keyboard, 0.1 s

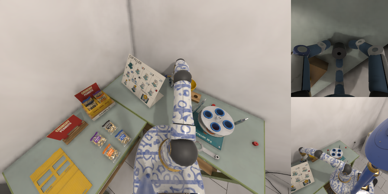R 277 740 667, -1 100 0, 43 0 90, 45, tips 0 -31 147, 26 16 147, -27 15 146. Base. Camera 756, 0 82 57, 100 0 0

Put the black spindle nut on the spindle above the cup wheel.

> x17 thumb 0 5 0 index -4 -2 0 middle 4 -2 0
